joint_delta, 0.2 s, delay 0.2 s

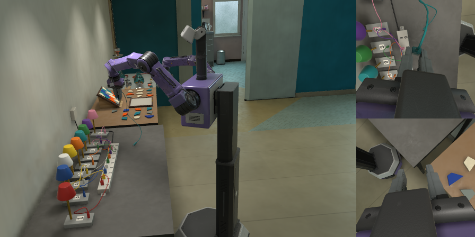R joints 130 61 31 58 12 -109 -63, 532 -469 1116, 6 64 -77, 99 -15 -5, 41. L joints 146 10 28 79 12 -76 -40, 570 91 1197, 8 -27 -96, -99 -14 -4, 16. Torso joints 815. Base. Camera -474 1724 1757, 34 -87 -36, -93 -35 -4

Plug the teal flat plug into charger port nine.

R500500500500500500500500 L379572482536452753384484 B500500500
